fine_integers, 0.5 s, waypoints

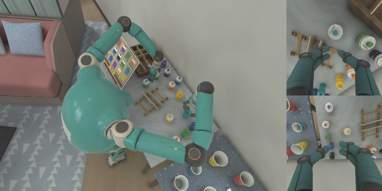R 440 -264 1109, -1 -1 -100, 0 100 -1, 25, tips 0 -21 145, 12 20 147, -12 20 147. L 466 153 908, -6 -2 -100, 85 52 -6, 20, tips 0 19 146, 12 -18 147, -12 -18 146. Base. Camera -72 -479 1970, 32 42 -85, 87 -48 9
43994,-26439,110939,0,-31352,185,2459,0,-2126,14534,1151,2043,14668,-1151,2043,14668,46634,15310,90807,-15147,-27045,788,2045,0,1945,14575,1152,-1812,14668,-1151,-1807,14625,0,0,0

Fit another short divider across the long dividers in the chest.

43945,-26398,110870,9,-31428,10,2457,0,-2178,14475,1151,2084,14694,-1152,2084,14695,43115,4953,87280,-19360,-24131,732,2112,0,1940,14581,1152,-1825,14664,-1151,-1819,14620,4,2,0
